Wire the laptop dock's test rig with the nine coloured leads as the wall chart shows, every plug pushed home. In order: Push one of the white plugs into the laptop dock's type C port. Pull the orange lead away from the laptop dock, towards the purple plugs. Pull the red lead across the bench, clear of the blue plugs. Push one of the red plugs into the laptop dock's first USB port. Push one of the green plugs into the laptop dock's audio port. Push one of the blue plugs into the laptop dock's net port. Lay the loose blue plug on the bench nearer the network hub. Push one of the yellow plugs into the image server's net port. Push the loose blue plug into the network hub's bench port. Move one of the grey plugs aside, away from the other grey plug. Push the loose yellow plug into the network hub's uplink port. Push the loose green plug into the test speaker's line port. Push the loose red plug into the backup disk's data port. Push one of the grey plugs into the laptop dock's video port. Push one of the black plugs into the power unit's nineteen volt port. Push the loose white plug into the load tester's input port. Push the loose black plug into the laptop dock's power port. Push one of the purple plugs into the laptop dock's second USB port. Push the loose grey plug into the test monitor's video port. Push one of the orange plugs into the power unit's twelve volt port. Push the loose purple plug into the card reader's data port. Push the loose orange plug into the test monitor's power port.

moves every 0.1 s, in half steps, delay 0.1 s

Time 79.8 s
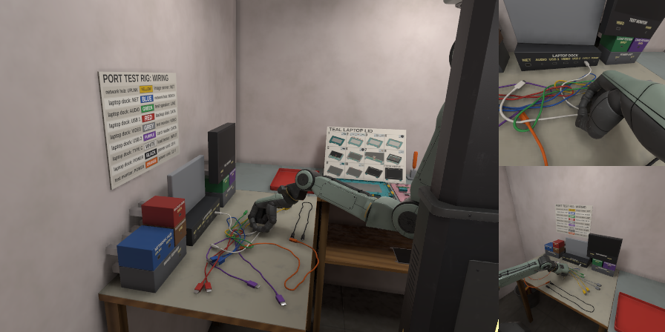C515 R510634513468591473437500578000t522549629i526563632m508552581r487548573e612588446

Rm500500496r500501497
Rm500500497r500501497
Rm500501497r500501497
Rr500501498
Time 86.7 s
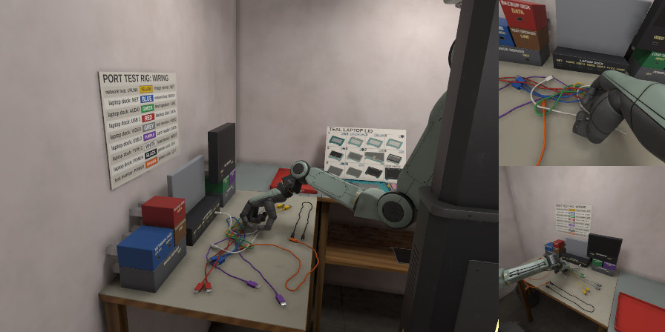C515 R507633503481591462411501545007t522538628i524575631m508552589r487548580e606586454

R494530469
R499518488i500499500
R500512496
Rt500499500
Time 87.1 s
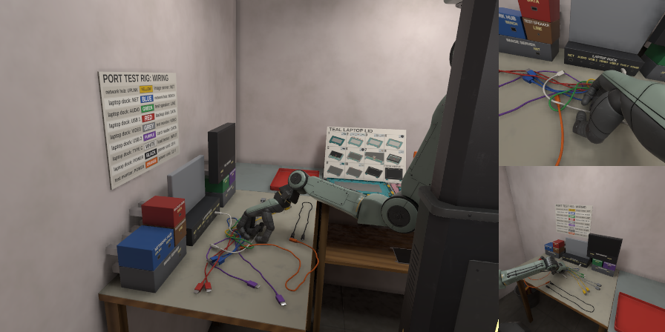C515 R506637499481591462410500544006t522538628i524575631m508552589r487548580e607587451

Rt500501500i500497499m500500499r500500499
Rt501504499i501495498m500500496r500500496
Rt501505499i501494498
Rm500500496r500500496
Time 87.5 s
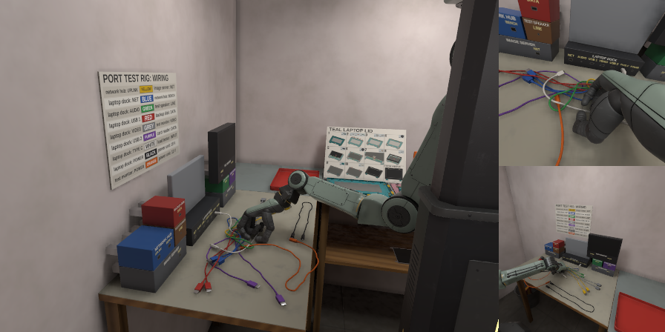C515 R506637499481591462410500544002t523541627i524572629m508552586r487548576e607587451

Rt499497502i499502502m500500503r500500503
Rm500499504
Rt499497502i500501502m500500504r500500504
R502510496t499502501i500496501
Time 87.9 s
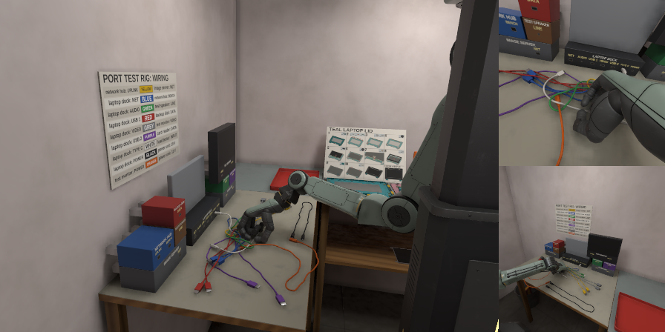C515 R506637499481591462410499544002t523541628i524572630m508552589r487548579e607587451

R502512496498498499500t499504501
Ri500495500
R502514496t500504501i501495500
R502514496499500497500i501495500
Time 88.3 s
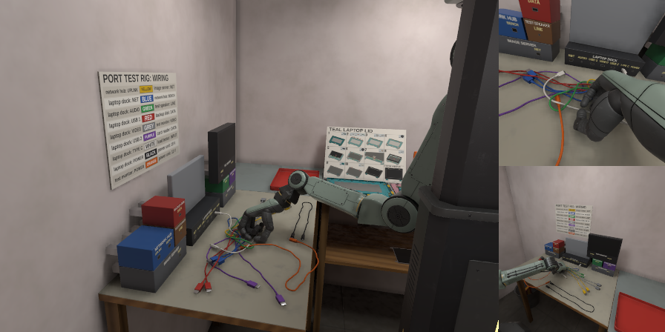C515 R506637499481591462410499543000t523544628i524569631m508552589r487548580e607586452

Rt499503501i501495500
R502508496t499503500i500494499
R501500498t499503500
R504496511t499504500i501495499
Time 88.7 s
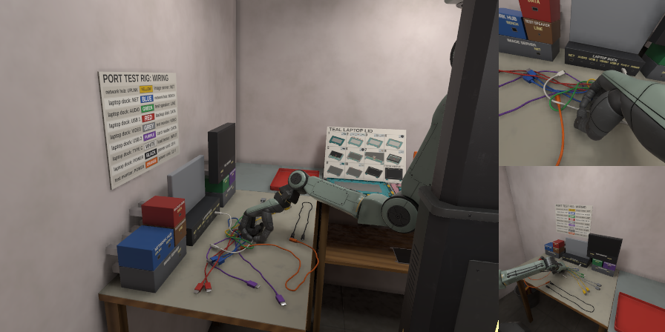C515 R506637499482591462410500543000t523547629i525564631m508552589r487548580e607587452

R507490523t500504500i501495499
R509492528t500505500
R509498528t500501499i500498499
R505500519t500504497i501495497m500500499r500500499
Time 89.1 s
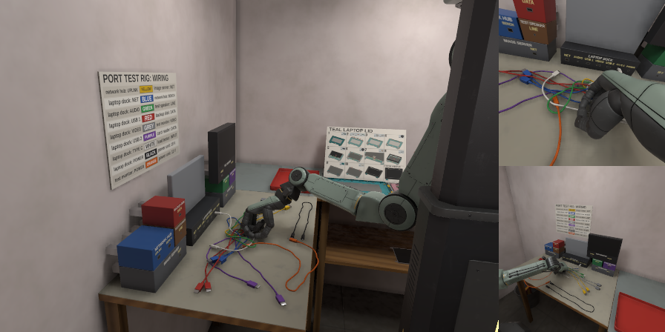C515 R508636504482591462410500543000t523548630i525564632m508552589r487548580e606586454

Rt500506496i501493495m500500496r500500496
Rt500508496i501492495
Rm500500496r500500496
Rm500500496r500500497
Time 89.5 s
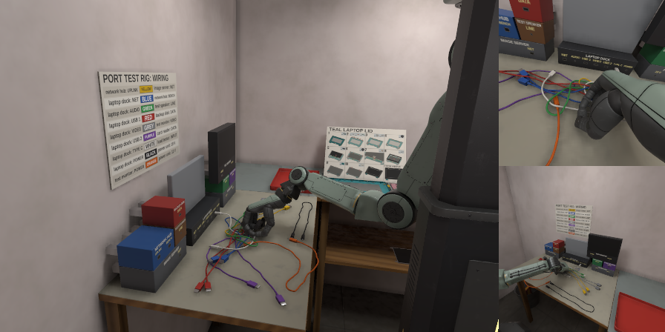C515 R508636505482591462410500543000t522548630i525563632m508552585r487548575e606585455

Rm500500496r500500497
Rm500500496r500501497
Rm500500496r500501497
Rm500500496r500501497
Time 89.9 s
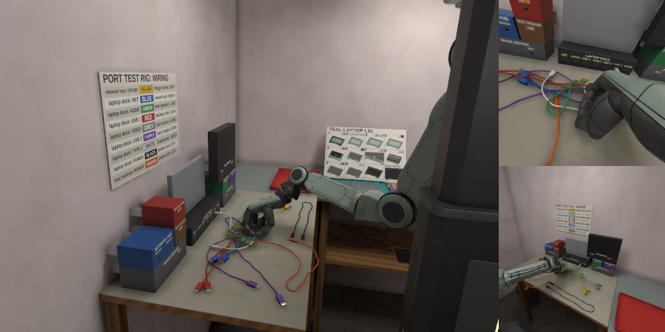C515 R508636505482591462410500543000t522548630i525563632m508552580r487549571e606586455

Rm500501497r500501497
R504500506m500501498
R506498516m500501498r500501498
R509494530m500501499r500502499
